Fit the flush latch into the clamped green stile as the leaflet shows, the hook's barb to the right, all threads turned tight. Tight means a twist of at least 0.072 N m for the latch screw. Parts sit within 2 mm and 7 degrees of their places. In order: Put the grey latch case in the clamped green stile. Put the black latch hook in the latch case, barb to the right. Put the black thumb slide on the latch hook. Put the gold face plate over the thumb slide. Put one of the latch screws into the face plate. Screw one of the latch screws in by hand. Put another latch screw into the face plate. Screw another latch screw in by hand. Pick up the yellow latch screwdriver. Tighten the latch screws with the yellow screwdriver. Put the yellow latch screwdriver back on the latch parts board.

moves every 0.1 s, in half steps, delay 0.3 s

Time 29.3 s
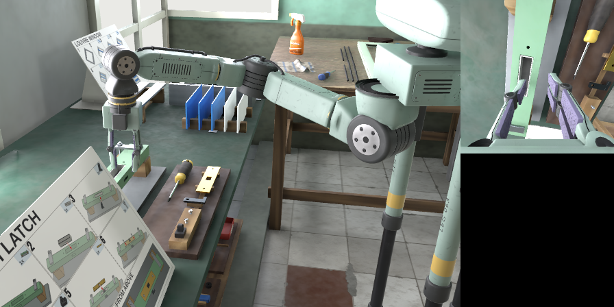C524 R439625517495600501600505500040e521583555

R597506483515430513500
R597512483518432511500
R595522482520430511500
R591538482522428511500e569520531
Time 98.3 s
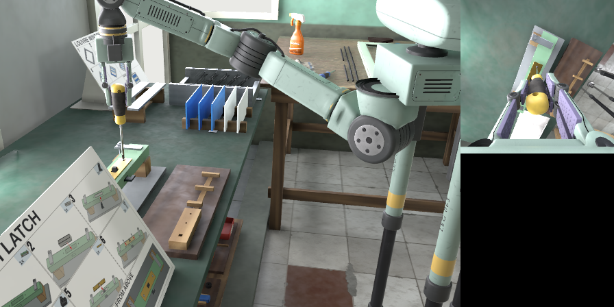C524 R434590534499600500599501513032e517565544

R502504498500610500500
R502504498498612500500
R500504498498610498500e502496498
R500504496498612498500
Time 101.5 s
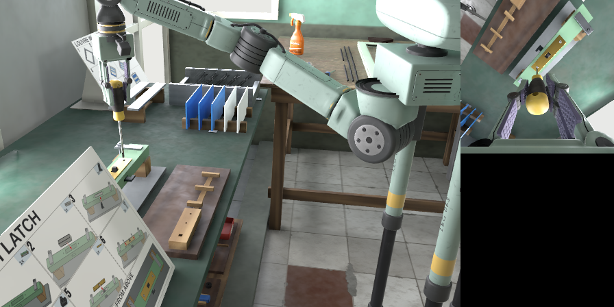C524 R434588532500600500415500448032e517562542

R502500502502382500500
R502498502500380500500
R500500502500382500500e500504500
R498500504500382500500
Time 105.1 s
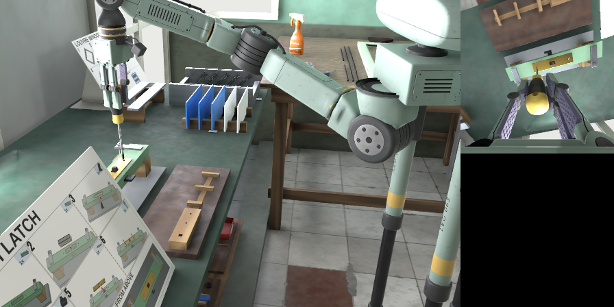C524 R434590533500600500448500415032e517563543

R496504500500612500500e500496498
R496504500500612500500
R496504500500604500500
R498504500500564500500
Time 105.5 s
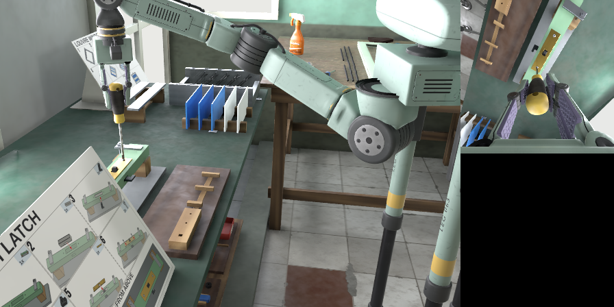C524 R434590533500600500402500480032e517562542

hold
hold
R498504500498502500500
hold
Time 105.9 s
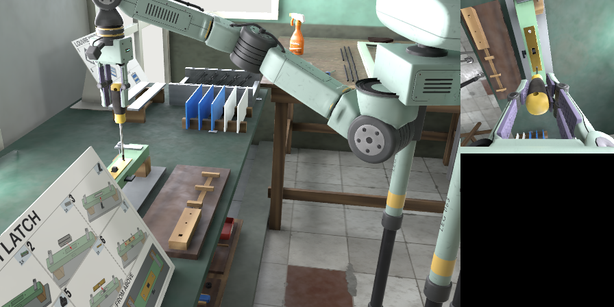C524 R433590532500600501407500538032e517562542

R500502500500500500500
R500496500500490500500
R500488498498476500500e500490492
R500480490500442500500e499488488
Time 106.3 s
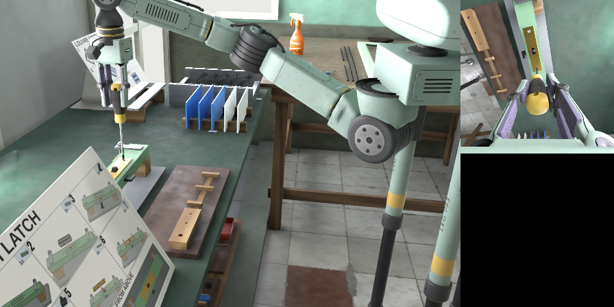C524 R433590533500600500408500538032e517562542

R499480480500406502500e497492488
R499486476500392500500e491498488
R499490478500390500500e492500490
R499492478500388500500e492500490
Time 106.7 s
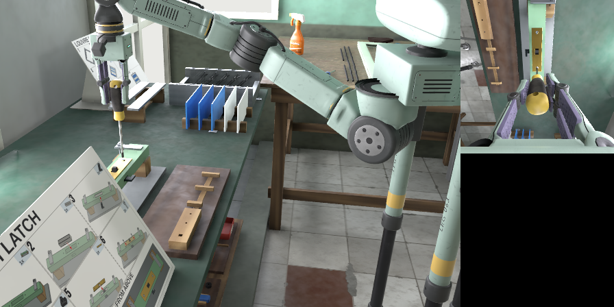C524 R433587531500600500400500508032e517560540

R499494476500390500500e492500492
R497496474500388500500e492502492
R497498476500390500500e492504492
R497500476500388500500e492504490
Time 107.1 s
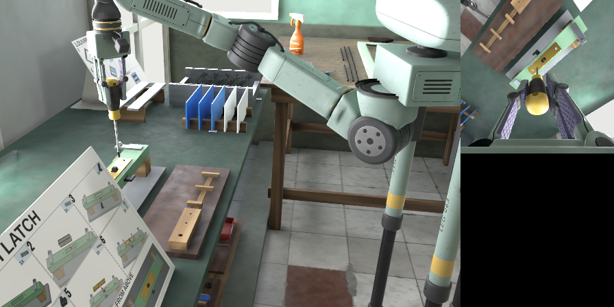C524 R433585526500600500426500433032e516560538

R497500476500388500500e492504490
R497498476500388500500e492504490
R495498478500388500500e493504488
R495500478500388500500e491504488
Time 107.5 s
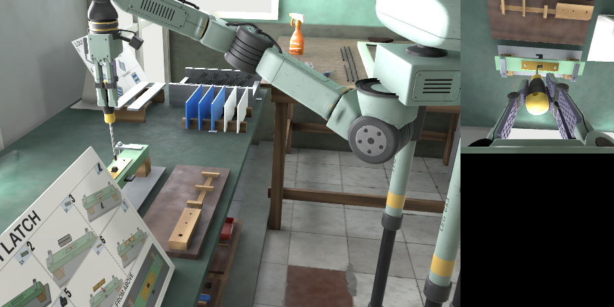C524 R433585521500600500499500400032e514561536

R493500476500388500500e493506486
R493500476500390502500e491502488
R493500476500388500500e491502484
R493500476500390500500e491502484
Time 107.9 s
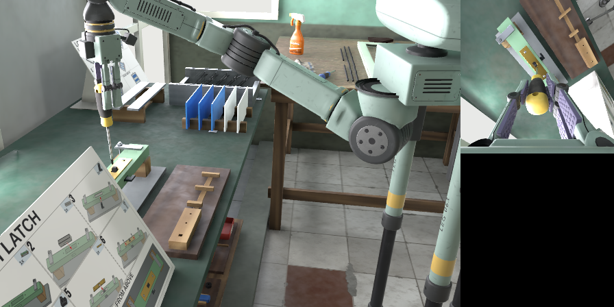C524 R432585516500600500573500432032e512562534

R493502476500390500500e491504484
R491506476500388502500e491506488
R491508478500390502500e492506490
R493512478500386500500e492508490
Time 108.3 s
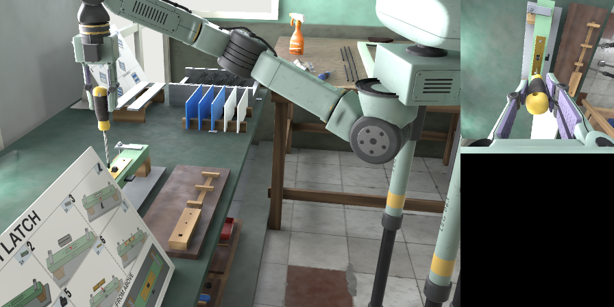C524 R430585511500600500600500508032e510562530

R495512478500398500500e492508492
R497508484500434500500
R498504496500474500500
hold
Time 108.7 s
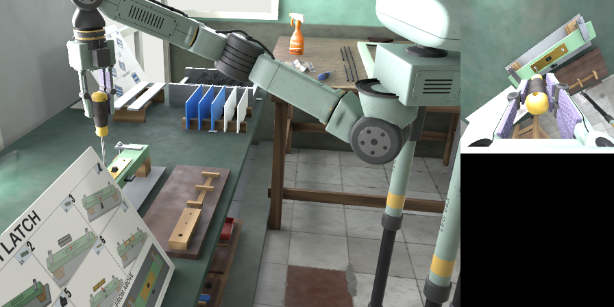C524 R429587506500600500570500572032e508564528

hold
R500506500
R500512500500508500500
R502510502500548500500
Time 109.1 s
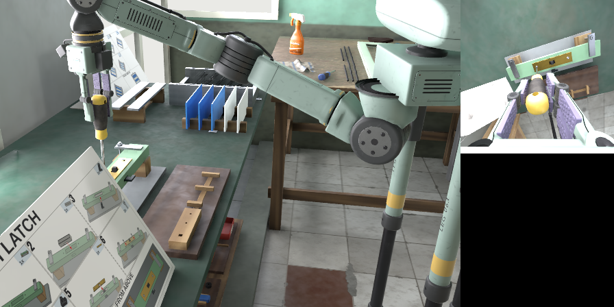C524 R428588505500600500546500589032e507565527

R502504502500592500500e504498506
R502504500500614500500
R504504500500618500500
R504504498500618500500e502498506
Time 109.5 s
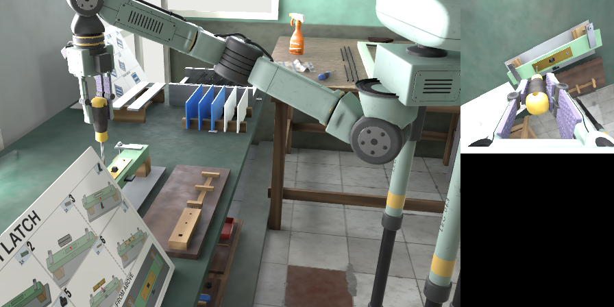C524 R428590505500600500566500575032e507566528

R502504498500618498500
R502504498500616498500e502494500
R502504498500618500500
R502504496500618500500
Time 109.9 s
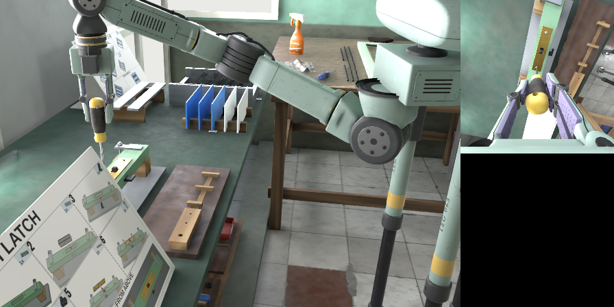C524 R429590505499600500600501508032e508565530

R500504496498620500500e500496500
R498504496500620500500
R498504496498618500500
R498504496500618500500e502494498
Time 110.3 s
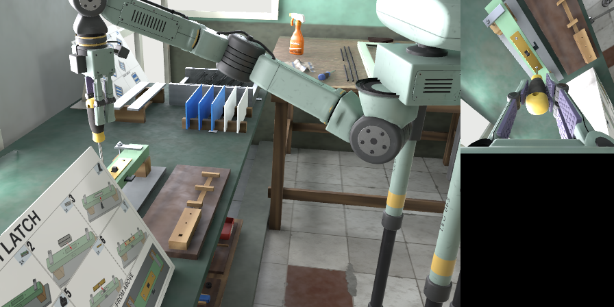C524 R430590504500600500562501422032e509564530

R496504496500616500500
R496504498498618500500
R496504498498620500500e502494498
R496504498500620500500
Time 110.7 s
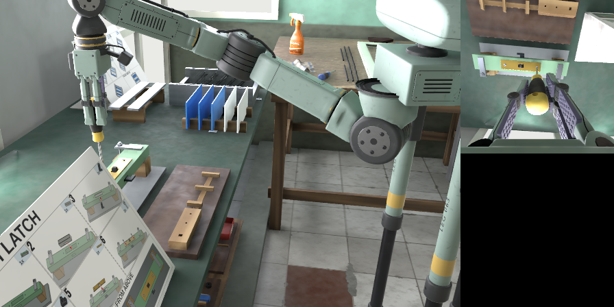C524 R430590503500600501480501402032e509563529

R494504498500620500500
R494504500500616500500e502494496
R496504502500620500500
R496504502500620502500
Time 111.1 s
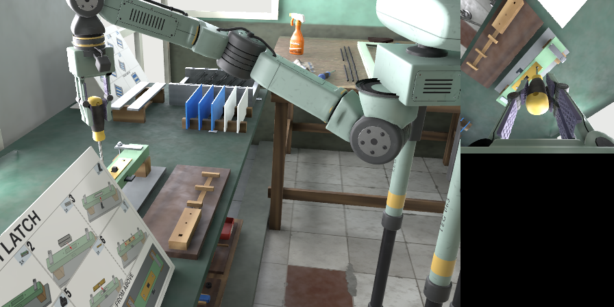C524 R429590503500600500412500453032e509562528

R496504502500616500500e502494498
R496504504500618500500
R498502502500610500500
R498496502500562500500
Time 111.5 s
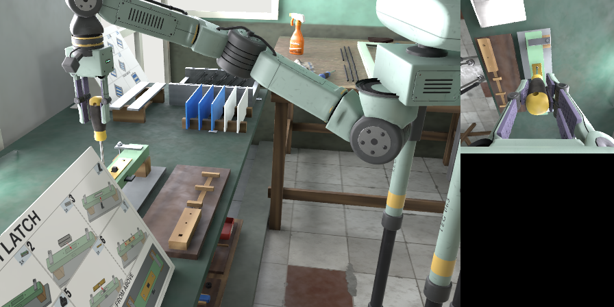C524 R428590503500600500408500538032e509561527

R500488500500500500500
R500488498500442500500e504492494
R502494496500402502500
R502498496500386500500
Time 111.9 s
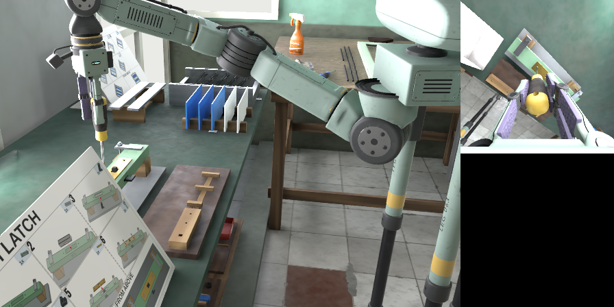C524 R428590504500600500445500584032e509560526

R502500498500384500500
R502500498500384500500e500502502
R504500500500382500500
R506498498500382500500
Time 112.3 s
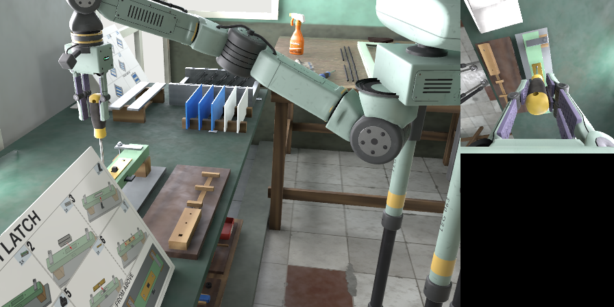C524 R428588503500600500407500536032e509560526

R504500500500380500500e502504506
R504500502500384500500
R504498502500384500500
R502500502500382500500e500506502
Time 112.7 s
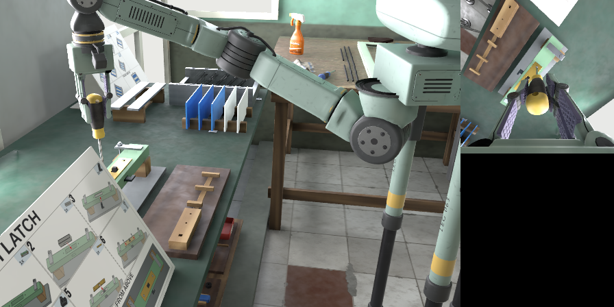C524 R429588503500600500418500443032e509561527

R502500502500382500500
R502500504500382500500e504502504
R502500504500384500500
R500500504500384500500
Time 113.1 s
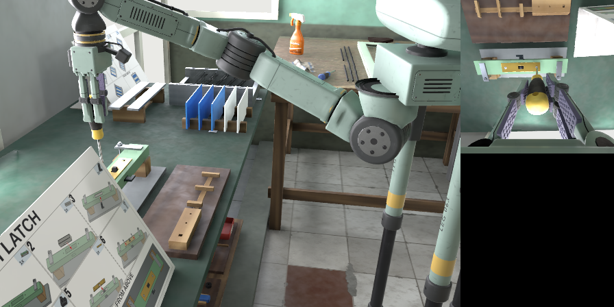C524 R429588503500600500480500402032e509562528

R498500504500384500500e498504498
R498500504500382502500
R498498502500382502500
R498500502502384500500e498500496
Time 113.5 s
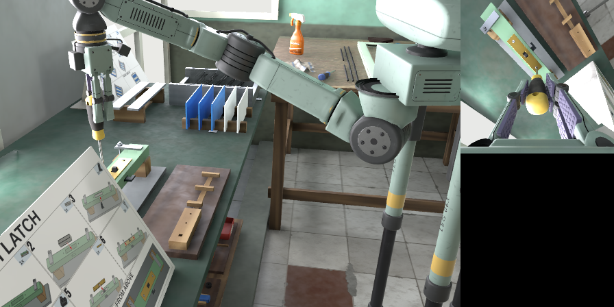C524 R430588504500600500570499429032e509564529

R496500502502384500500
R496498500500380500500
R496500500500392500500e498500496
R498500500500430500500
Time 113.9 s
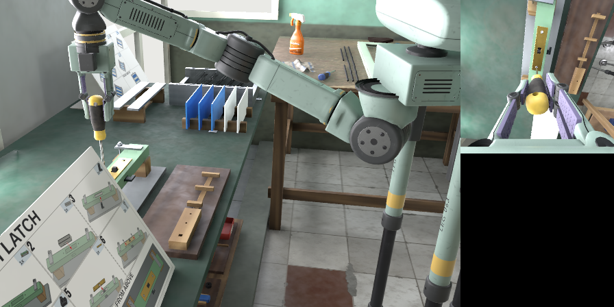C524 R429588505500600501600500509032e508564528

R500498500500474500500
hold
hold
R500508500
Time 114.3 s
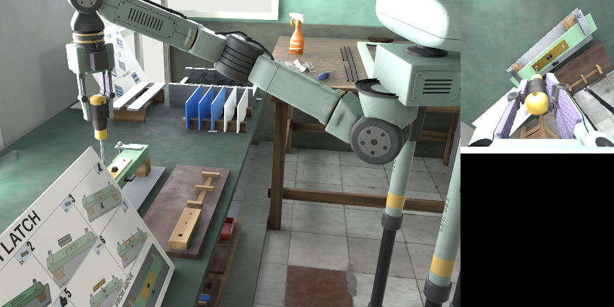C524 R428588505500600500575500566032e508564527

R500516500500506500500
R500512500500544500500
R502506500500586500500
R502504500500606500500e504496506
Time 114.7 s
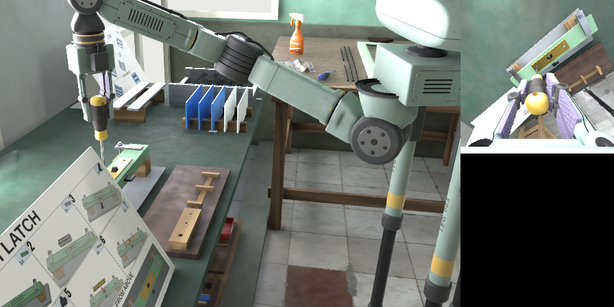C524 R428589505500600500575500566032e508565528

R502504500500612500500
R502504498500610500500
R502504498500608500500e504498504
R502504498500610500500
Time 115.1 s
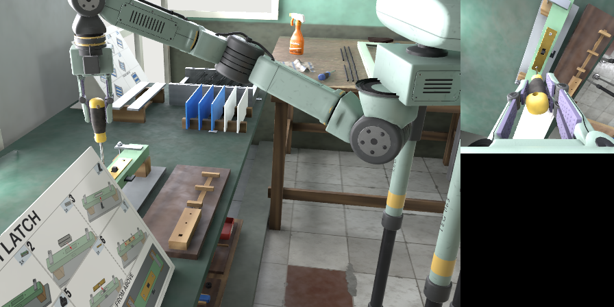C524 R429590505500600500600500510032e508565529

R502504498498610500500e504496504
R500504496500610500500
R500504496500608500500
R498504496500612500500e502494500
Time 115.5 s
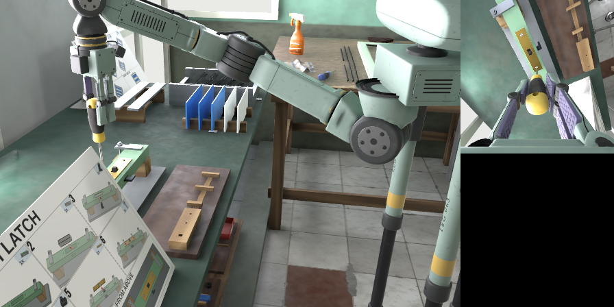C524 R430590504500600500575500434032e509565530

R498504498498610500500
R498504498498610500500
R496504496500612500500e500496496
R496504498500610500500
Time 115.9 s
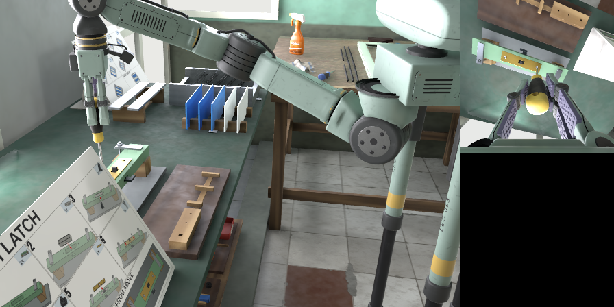C524 R430590503500600500504500400032e509563530

R496504498500610500500e502494496
R496504500498608500500
R496506500500610500500
R496506500500610500500e502494498
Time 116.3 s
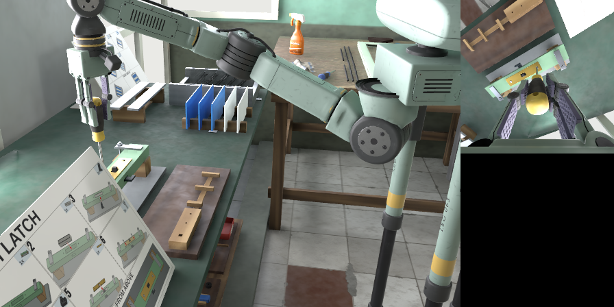C524 R429590503500600500429500429032e509562529

R496506500500608500500
R496506502500610500500
R496506502500612500500e502496498
R496506504500608500500
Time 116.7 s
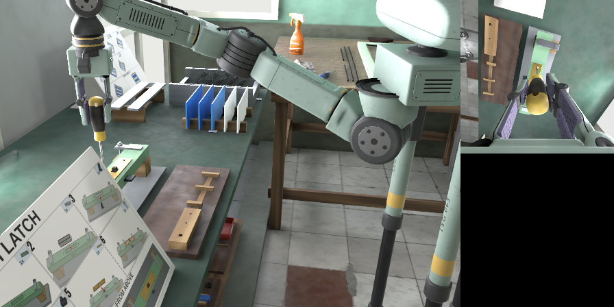C524 R429590503500600500400500502032e509561528

R498504504500602500500
R498498502500554500500
R500490500500500500500
R500488498500442500500e500492494
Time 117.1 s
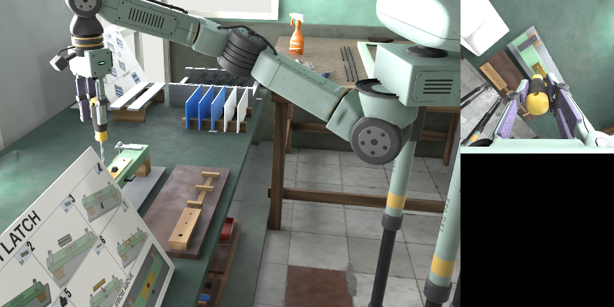C524 R428590503500600500432500573032e509560527

R502492496500404500500e500496498
R502498496500386500500e500502500
R502502498500384500500
R504500500500384500500
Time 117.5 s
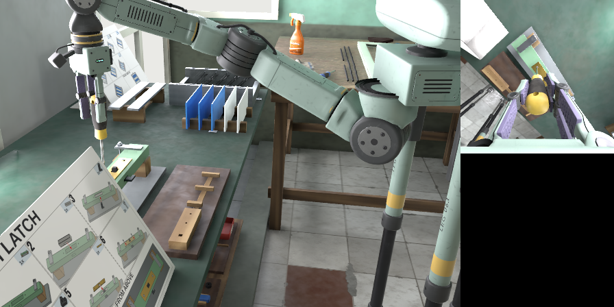C524 R428589503500600500423500564032e509560526

R504500500500384500500e502504506
R504500498500384500500
R504498498500382500500
R504500500500382500500e500504504
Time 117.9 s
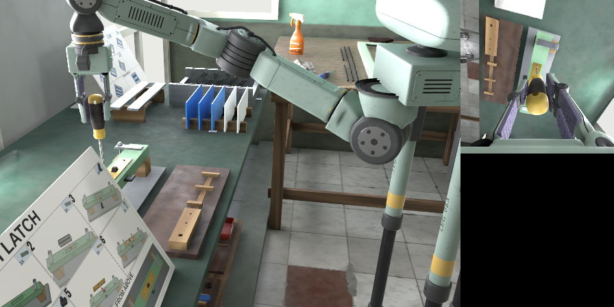C524 R429589503500600500401500483032e509561527

R504500504500384500500
R502500504500382500500
R502500504500380500500e500502504
R502500502502382500500
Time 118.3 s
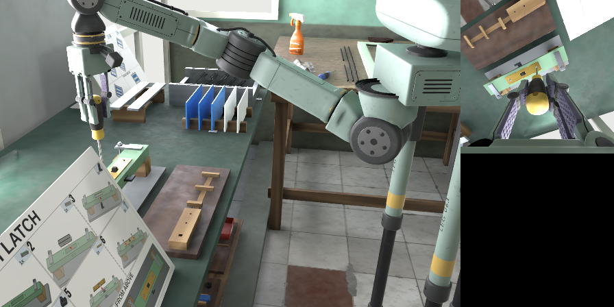C524 R429589503500600500441500419032e509562528

R502498504502382500500
R500500504500380500500e498504500
R498500504500380500500
R498498504500382500500
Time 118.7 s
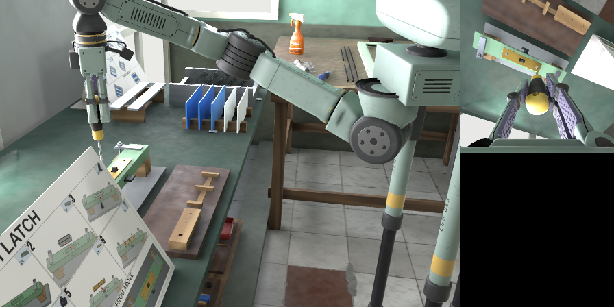C524 R430589504500600500534500406032e509563529

R498498502500384500500e498500498
R496500502500384500500
R496500502500384500500
R496500500500382500500e498502496
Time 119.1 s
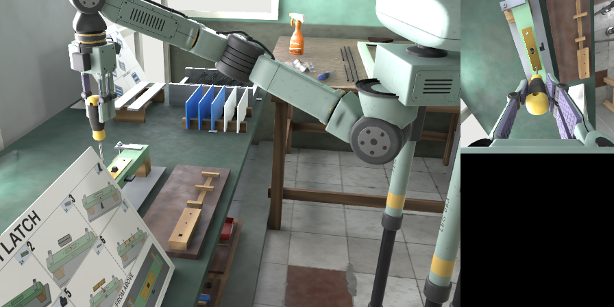C524 R430588504500600500590500457032e508564529

R496500498500388500500
R498498500500430500500
hold
hold
